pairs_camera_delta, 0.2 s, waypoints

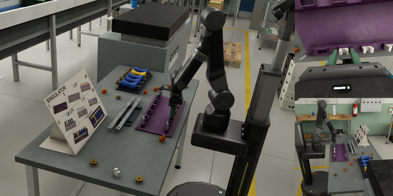R 146 93 1779, -9 89 44, 28 -40 87, 40. Base. Camera 916, 9 -89 -44

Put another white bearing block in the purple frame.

position x=+1 y=-20 z=-11 rotation rx=+0.0 ry=-0.2 rz=-0.1 | base forward=+0 left=+0 turn_left=+0.0
